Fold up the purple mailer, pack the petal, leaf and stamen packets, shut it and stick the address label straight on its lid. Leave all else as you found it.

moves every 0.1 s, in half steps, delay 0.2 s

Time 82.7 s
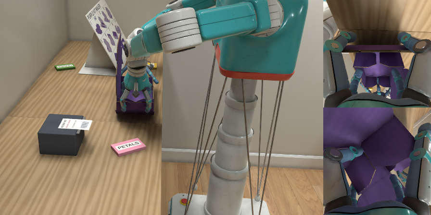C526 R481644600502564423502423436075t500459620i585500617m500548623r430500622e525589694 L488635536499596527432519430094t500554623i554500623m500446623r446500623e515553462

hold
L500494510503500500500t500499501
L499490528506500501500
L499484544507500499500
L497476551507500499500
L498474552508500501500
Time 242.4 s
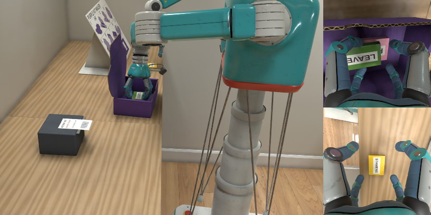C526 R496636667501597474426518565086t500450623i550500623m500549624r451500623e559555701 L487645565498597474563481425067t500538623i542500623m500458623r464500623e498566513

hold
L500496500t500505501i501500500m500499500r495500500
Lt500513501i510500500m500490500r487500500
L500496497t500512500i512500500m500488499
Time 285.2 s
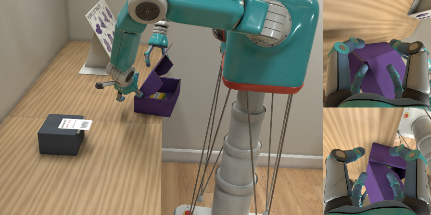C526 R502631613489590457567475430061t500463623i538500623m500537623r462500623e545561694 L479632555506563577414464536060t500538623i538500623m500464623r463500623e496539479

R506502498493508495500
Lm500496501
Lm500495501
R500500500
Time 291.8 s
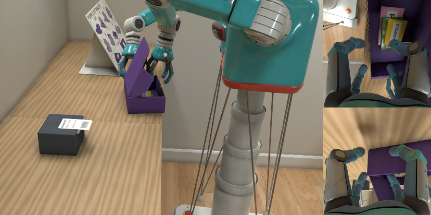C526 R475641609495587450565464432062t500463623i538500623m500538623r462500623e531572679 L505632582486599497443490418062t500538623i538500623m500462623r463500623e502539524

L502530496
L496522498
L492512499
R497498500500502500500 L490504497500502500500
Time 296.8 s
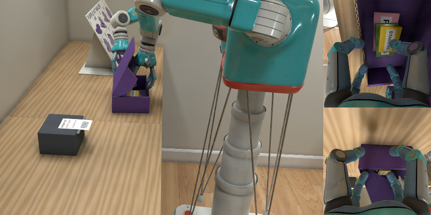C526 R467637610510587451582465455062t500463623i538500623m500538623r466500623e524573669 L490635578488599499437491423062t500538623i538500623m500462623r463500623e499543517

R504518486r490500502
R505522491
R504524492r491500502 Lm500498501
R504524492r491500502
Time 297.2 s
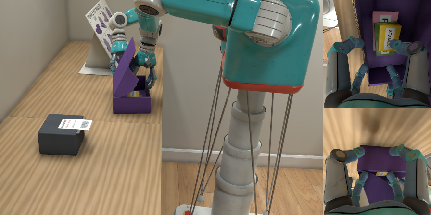C526 R467638609512586450584465459061t500463623i538500623m500538623r464500623e523575666 L490635578487599499437491423061t500538623i539500623m500463623r463500623e499543517

Rr491500502
Rr491500502 Li499500502m500497501
hold
Rr491500503 L499516498
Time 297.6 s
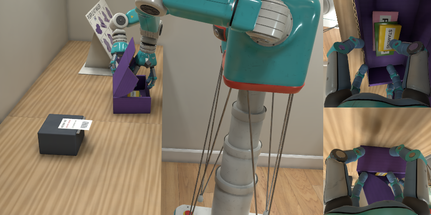C526 R467639609511585449585465460062t500463623i538500623m500538623r463500622e523575667 L490635578487599499437491423061t500538623i539500623m500463623r463500623e499544517

L500496500
R503522490508498497500m500501500 L503476495i499500502
R503518495 L514462469502502503500i499500500m500499500
Rr503500501 L531462440504506502500i500500499m500501499
Rr507500501 L541474417507510502500i500500498e493446429
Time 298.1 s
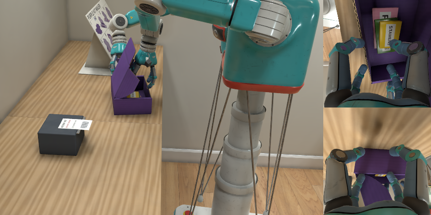C526 R466640608511585449585465460062t500463623i538500623m500538623r451500624e523576666 L491632576487599499437491423063t500538623i538500625m500461624r463500623e498539514

Rr509500501 L543482405508512501500e496450417
Rr511500501 L532484396510516497500e497464396
Rr513500501 L515484389515520496500e503474371
Rr515500500 L495484390520522497500e515482354
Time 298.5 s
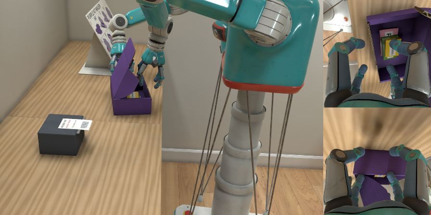C526 R466640608511586449585465460062t500463623i538500623m500538623r451500624e523576666 L499626558486599505431494428062t500538623i537500623m500462623r463500623e497529495

Rr516500499 L478484395522524503500e529496343
Rr518500499 L454482422525520526500e536530345
Rr519500498 L434480448530514548500e542568355
Rr520500498 L419480472531508562500e544602374
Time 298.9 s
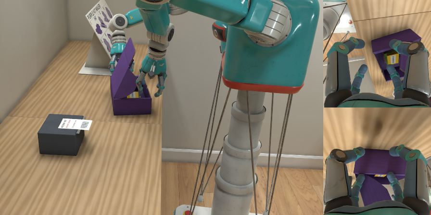C526 R466640608511585449585466460062t500463623i538500623m500538623r454500624e523575666 L497623536486596523420503440062t500538623i538500623m500462623r463500623e502529463

Rr521500498 L413480487529506569500e545622401
Rr521500497e498504494 L422482505526512559500e539610434
Rr522500497 L444490536519534528500r498500500e517562474
Rr523500497 L463498560515554506500r497500500e491518512
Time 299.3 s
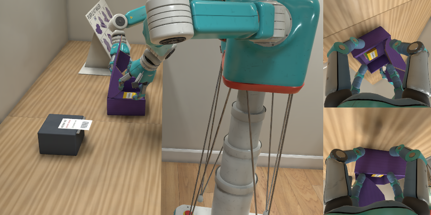C526 R466639608511585449585466460062t500463623i538500623m500538623r456500623e523575666 L479619531450573545419479445062t500538623i538500623m500462623r464500623e512551441

Rr524500496 L477502564515556496500r496500500e471480538
Rr525500496e497504492 L485502555515548493500r499500500e464454554
Rr526500496 L489500547515536496500e463450560
Rr527500495 L492500535510524497500e471462553
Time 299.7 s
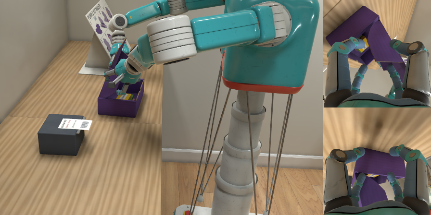C526 R466639607511585449585466460062t500463623i538500623m500538623r456500623e523575666 L472618543467564569406480474062t500538623i538500623m500462623r462500623e507549447

L500500520
Rr524500494 L503500513502504499500t500499500m500501500
Rr524500494 Lt500495499i494500499m500506499r506500499
L503502508t500493499i491500498m500510498r509500498
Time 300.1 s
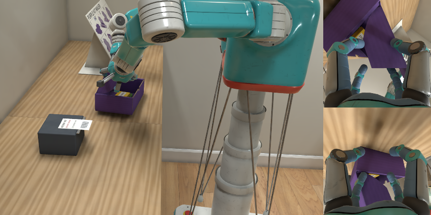C526 R466639608510585449585466460062t500463623i538500623m500538623r461500624e523575666 L470618548478560577403483486065t500540623i538500623m500462623r462500623e504544453

R511520501 L504502505
R510514503 L504502499t500492499i490500498m500507498r506500499
R510508503 L502500493t500493499i492500499m500501500r502500500
R503496500r502500500 L502498486t500497500i498500500m500497501r499500501
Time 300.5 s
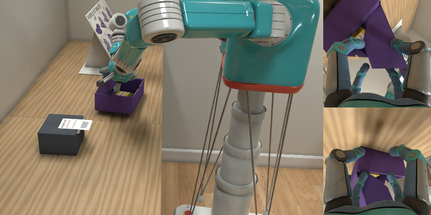C526 R466639608510585449585466460062t500463623i538500623m500538623r466500623e523575666 L470618548478560577403482486055t500539623i536500622m500471622r470500621e504544453

R498482501r486500503 L501494482t500498501i498500501m500499501r500500501
R501480507r482500504 L501496482t500503502i506500502m500493502r493500502
R502480519r483500503 L500496480t500505501i507500501m500492501r492500501
R503482526 L499498476i507500501
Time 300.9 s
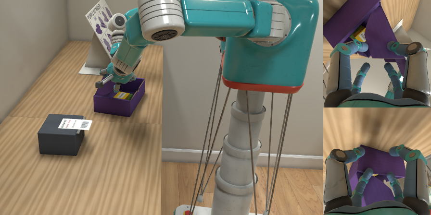C526 R466638609513587452584465460062t500463623i538500623m500538623r474500621e523574666 L470618545479560577402483487049t500533623i530500622m500470622r470500622e505541452

Rr496500500 L502498483
R504494505 L502498493
hold
hold
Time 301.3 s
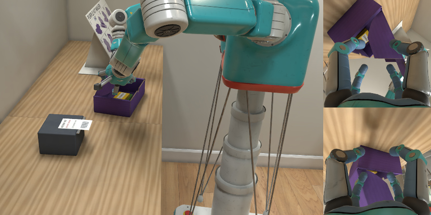C526 R467636612513587452584465459062t500463623i538500623m500538623r462500623e523572668 L470618542479560577402483486062t500538623i537500623m500463623r463500623e506540451

R502494506 L499498493
R504490515 L498498481
R504480525496502508500 L496498465
R505470526495504519500 L495496455
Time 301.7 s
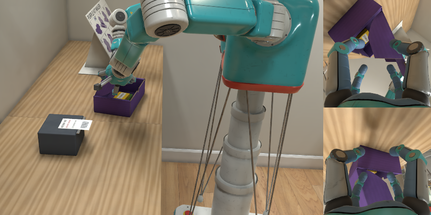C526 R467635613513587452584465459062t500463623i538500623m500538623r462500623e524572670 L469618541479560577402483487062t500538623i538500623m500462623r462500623e506539451

R504462515492504532500 L487498451
R502458499488506543500 L477498457
R499456493486508547500 L462500474500498500500
R499456493486508547500 L449500490500496500500
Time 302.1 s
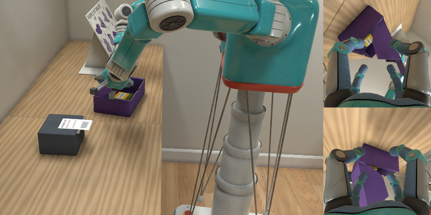C526 R467629617496585448588479458062t500463623i538500623m500538623r462500623e532569681 L467618531479560577402483486062t500538623i538500623m500462623r462500623e508534450

R501460492488506543500 L446500499500496500500
R501466492488506537500 L454500500
R501478494493504523500 L474498500
L493498501500498503500
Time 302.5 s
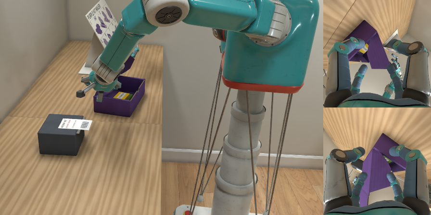C526 R466620615466573441589505454062t500463623i538500623m500538623r462500623e542567690 L456619529477560577403483484062t500538623i538500623m500462623r462500623e504534457

hold
hold
R501498492499498498500 L502498516499508498500e492500516
R500498484499494498500 L500498533499516498500
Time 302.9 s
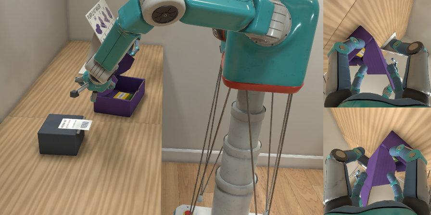C526 R466618615460570440588510453062t500463623i538500623m500538623r462500623e543568691 L453619529476559577403482483062t500538623i538500623m500462623r462500623e504534457

R501496479500490500500 L499500544499522498500
R501496476502490499500 L499500547499522498500
R501496476502490499500 L500500546500522500500
R500498474500490500500 L502498544500522500500
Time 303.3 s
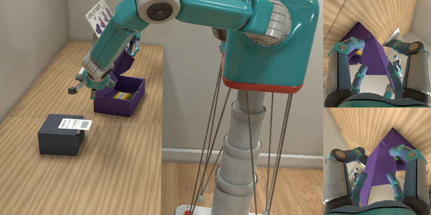C526 R466618611464570438590509458062t500463623i538500623m500538623r462500623e540569689 L453619536486560579401483496062t500538623i538500623m500462623r462500623e499534467

R500498474500490500500 L504498538500518500500
R497498474500490500500 L505498529500514500500
R496498475502486499500 L506498523499514498500
R496496475503482498500 L504498525496518498500
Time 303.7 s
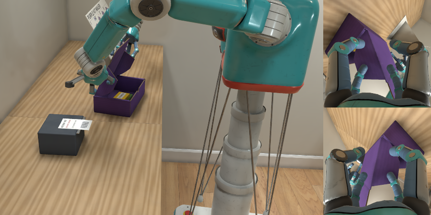C526 R465618606469570436593509465062t500463623i538500623m500538623r462500623e537570685 L454620545498561580402484510062t500538623i538500623m500462623r462500623e497536476

R494496479506482498500m500499500 L504498525494518499500
R495498481506484498500 L504498522494516499500
R499498486503490498500 L503498513496510501500
L502498506498504501500m500499501
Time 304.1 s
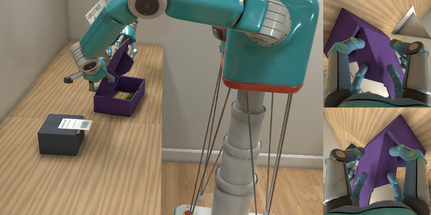C526 R464618601479573435597508477062t500463623i538500623m500538623r462500623e531571680 L454620550509563577404485523062t500538623i538500623m500463623r462500623e495537485

hold
Rm500501501
hold
R503498500500500503500 L503498500501500502500
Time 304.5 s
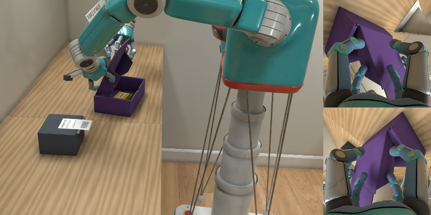C526 R464618600481574435598507480061t500463623i538500623m500537623r462500623e531571679 L455620551512564576405485527063t500538623i538500623m500462623r462500623e495537486

R509504498500496510500 L511502501503502510500
R518510496502490519500 L521508501505506519500
R521512494503488523500 L523512500506510521500m500501500
R518512494503488523500 L518512501505512519500
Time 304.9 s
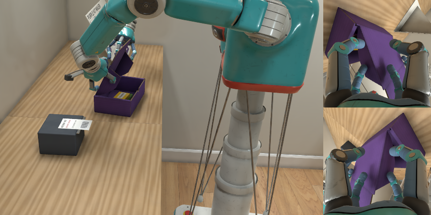C526 R465620600478573435598515484062t500463623i538500623m500538624r462500623e532572680 L457621551509563577407478529063t500538623i538500623m500461624r462500623e495537483

R513514494504490522500 L514512499500510520500
R510512497506490523500 L512510499499508521500
R508510497506488523500m500499499 L510508500496506521500m500501499
R506510495504486522500 L510508500495504519500
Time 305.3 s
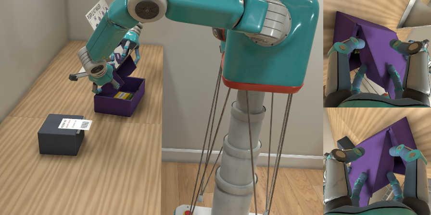C526 R468623599471571435595532493063t500463623i538500623m500539624r462500623e535574683 L460624551505563577414464536063t500538623i538500623m500461624r462500623e496538479

R504508499508486517500 L506506498494506518500m500502499
R504506502511486514500 L505506496491510517500
R503502500513486513500 L505502496489510519500r502500500
R504502502511488511500 L506502498491508517500m500502500
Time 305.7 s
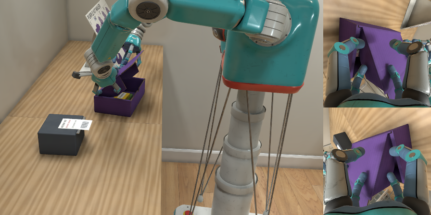C526 R469625598469571436589544505062t500463623i538500623m500538623r462500623e536575683 L460626551500568574422454542063t500538623i538500623m500461623r461500623e496537478

R503500500508492507500 L503500498494504512500r503500500
hold
hold
Lr503500500
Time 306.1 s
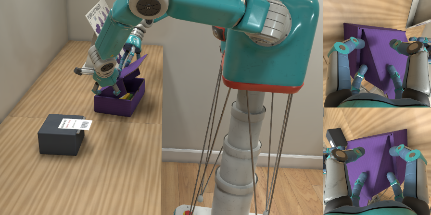C526 R469626599469573439586549513062t500463623i538500623m500538623r462500623e535574683 L461627550497571571427450547062t500538623i538500623m500462623r461500623e496535478

L502496499r503500500
L501484489
L500470480500498500500m500502501
L492452493502488499500m500500501
L485438517503476498500m500499500r499500500
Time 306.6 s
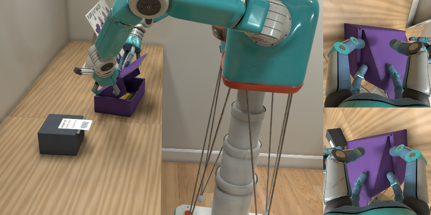C526 R469626599469573439587548513062t500463623i538500623m500538623r462500623e535574683 L461625549497571571427450547062t500538623i538500623m500463623r463500623e497533476

L485438542505464496500
L489444560505456493500r498500500
L495454562501452489500
L504464558500454487500
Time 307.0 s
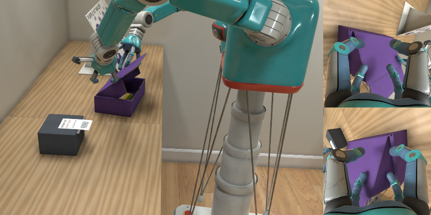C526 R469626599469573439587548513062t500463623i538500623m500538623r462500623e535574683 L458613554484569570418451529062t500538623i538500623m500462623r463500623e499525478

Rr500500501 L514472553499456486500
L521478547498456484500
Rr501500501 L532478541495458484500e506476543
L543478535492460483500e512466551
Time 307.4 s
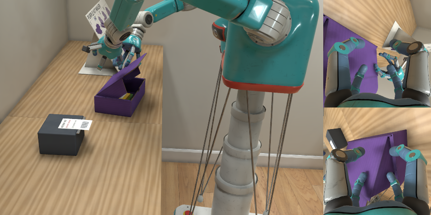C526 R469626599469573439587548513062t500463623i538500623m500538623r462500623e535574683 L459606566468572561408460499062t500538623i538500623m500462623r462500623e500521485

L549476533490462485500
L552478530489464486500
L557478527487466487500
L560478524486468488500e529462563
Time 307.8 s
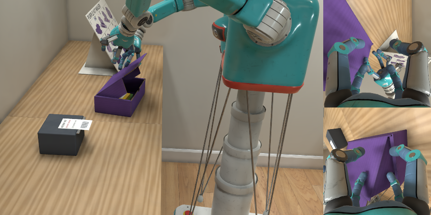C526 R469626599469573439587548513062t500463623i538500623m500538623r462500624e535574683 L468603573461580546408471473062t500538623i538500623m500462623r462500623e503513496

Rr500500499 L563480519486470488500e533462561
L564484513484472490500
L561498510483474488500
L556516507483478488500
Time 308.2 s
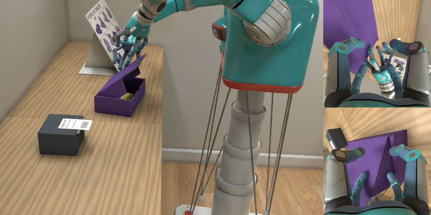C526 R469626599469573439587548513062t500463623i538500623m500538623r462500623e535574683 L481599577460587527415475454062t500538623i538500623m500462623r462500623e510506509

L548530503483482488500
L538536500486484488500
L523524500
hold
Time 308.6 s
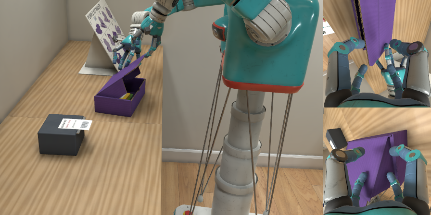C526 R469626599469573439587548513062t500463623i538500623m500538623r462500623e535574683 L492604577465593509421475444062t500538623i538500623m500462623r462500623e511508518

L502498499500500500500
hold
hold
Le485518487
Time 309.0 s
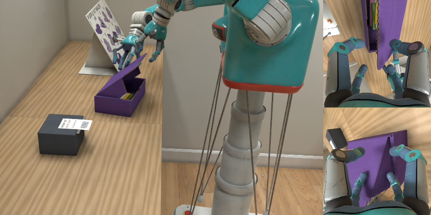C526 R469626599469573439587548513062t500463623i538500623m500538623r462500623e535574683 L493606577466594506422476443062t500538623i538500623m500462623r462500623e511509519

Le465540472
Le458552467
Rr501500501 L499498498500500500500e461556467
Le465560469
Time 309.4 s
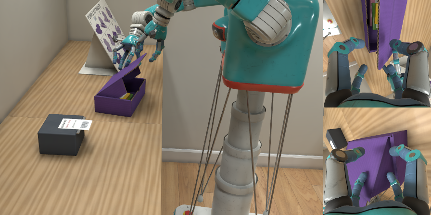C526 R469626599469573439587548513062t500463623i538500623m500538623r462500623e535574683 L493606577466594507422476443062t500538623i538500623m500462623r462500623e505516514

Le469564473
Le474562477
hold
hold
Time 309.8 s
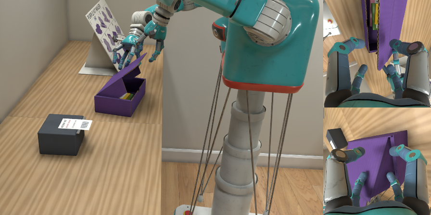C526 R469626599469573439587548513062t500463623i538500623m500538623r462500624e535574683 L493606577466594506421476443062t500538623i538500623m500462623r462500623e499529508

hold
hold
hold
Rr500500499 L512514496499500498500
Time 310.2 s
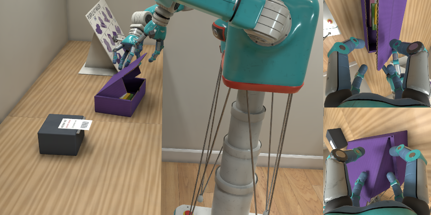C526 R469626599469573439587548513062t500463623i538500623m500538623r462500624e535574683 L493606577466594507421476443062t500538623i538500623m500462623r462500623e498530508

L522530493499500496500
L529538495499500496500
R500496500499502498500 L529538498499500496500
R494484505493514485500 L530546499499500496500
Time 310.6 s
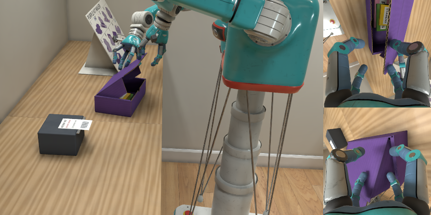C526 R469626599469573439587548513062t500463623i538500623m500538623r463500623e535574683 L497612576468595506421477443062t500538623i538500623m500462623r462500623e498533509

R485474510488528471500 L529552498499500496500
R481474508483536462500 L522556496499500496500
R481480502481540459500 L518556496499500496500
R482490494481540459500 L513550497499500496500r501500500
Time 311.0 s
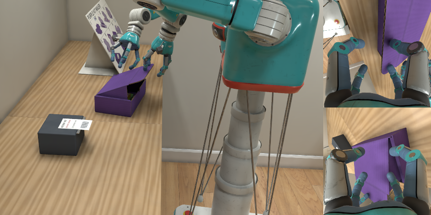C526 R466623600472573438595531493062t500463623i538500623m500538623r463500623e534573682 L502623576472596505420480443062t500538623i538500623m500462623r462500623e497541511

R484498490481540459500 L510544497499500496500
R485500487478542459500 L506538498499500496500
R485500487479540460500 L503532500499500496500
R485502487481540459500 L503518500
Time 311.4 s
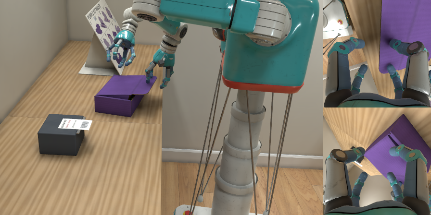C526 R462622598475571434592498462062t500463623i538500623m500538623r463500623e531574679 L504633575475597505420482443062t500538623i538500623m500462623r462500623e497548513

R483500485481540456500
R485500487481540456500
R485500487482538458500
R485502487481538456500
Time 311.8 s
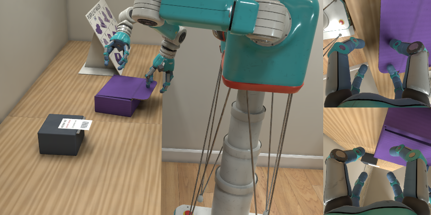C526 R458623595477568431571463440062t500463623i538500623m500538623r463500623e529575675 L504636576476597505419483443062t500538623i538500623m500462623r462500623e497550513

R485502487481538456500
R485500487483538455500
R485502487485536456500
R487508487493530462500
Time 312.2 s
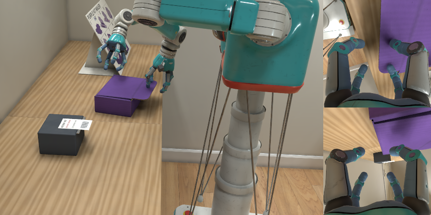C526 R455623592479565427534435432062t500463623i538500623m500538623r463500623e526576670 L505636576476597505419483443062t500538623i538500623m500462623r462500623e497550513

R492516486505522471500
R497522487517508486500
R503524490524496499500
R503514495518494504500
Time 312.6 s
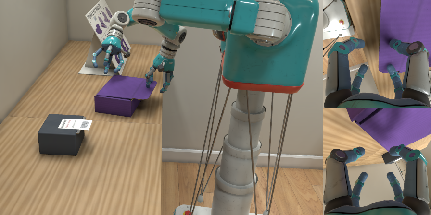C526 R452627589482571432508432427062t500463623i538500623m500538623r463500623e522574664 L504636576476597505419483443062t500538623i538500623m500462623r462500623e497550513

hold
hold
hold
hold
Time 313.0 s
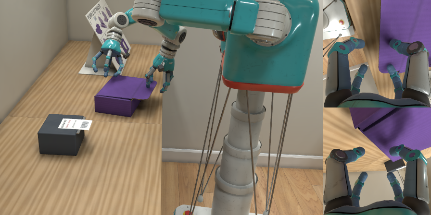C526 R453630589483576437511438422062t500463623i538500623m500538623r463500623e520573662 L504636576476597505419483443062t500538623i538500623m500462623r462500623e497550513

hold
R502496499
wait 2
R511504494515496490500 L502500493500502500500
R518512491531492481500 L504504489500504500500
R515510490527492486500 L504508489
R512506496518496496500 L505512496
L504516502
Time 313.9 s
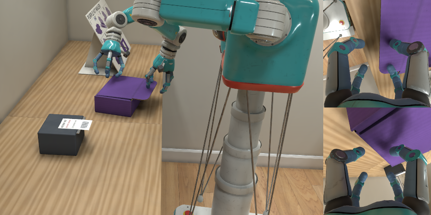C526 R455632587492585447510448415062t500463623i538500623m500538623r463500623e516568656 L505637574476597505419483445062t500538623i538500623m500462623r462500623e496551512

R504496499500500500500 L503518500
R502498499497500500500 L502520499499500496500r499500500
R500498500496502501500 L504524499
R498498504487504500500 L509528498498500494500t500499500
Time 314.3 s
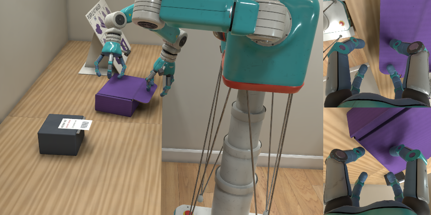C526 R456632587493587451510452413062t500463623i538500623m500538623r463500623e516568656 L505639574475597505419482445062t500538623i538500623m500462623r463500623e497553512

R498494504479506499500 L510528497499500493500e501518502
R498494507476508499500 L510528497499500493500e501516502
R498492507476510499500 L509528498499500493500t500500501
R499494506475512497500 L503526500t500501501
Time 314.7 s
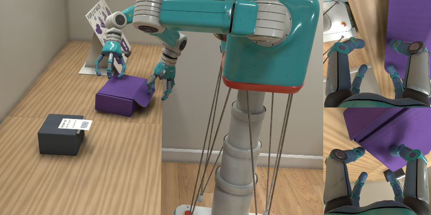C526 R456631588491581442507442418062t500463623i538500623m500538623r463500623e519572660 L507644574478598504418484445061t500537622i538500623m500462623r462500623e497556513

R498494507472514494500 L497520500t500502501
R498494507473512491500 L490504500501500502500r498500501
R497494505477514490500 L484492502501500507500
R498496504480514488500 L480478503503500510500
